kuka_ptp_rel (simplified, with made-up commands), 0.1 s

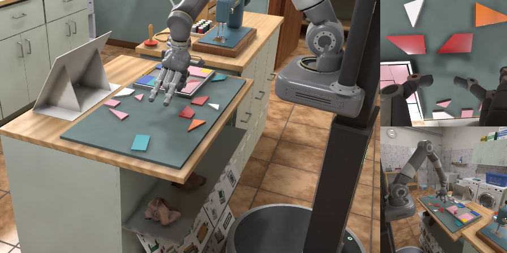R joints -13 31 7 115 -14 37 -80, 531 166 70, 3 3 -100, -4 100 3, 43, tips 0 -34 158, 30 124 157, 0 32 160, -30 123 159. Torso joints 780. Base. Camera -215 1496 756, 40 -78 -48, -88 -48 5

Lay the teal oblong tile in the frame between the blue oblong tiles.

PTP_REL {A1 -4.24, A2 0.66, A3 -1.81, A4 -1.48, A5 1.02, A6 1.19, A7 6.49}
GRIP(42.6)
SET_torso({t1 -0.8})
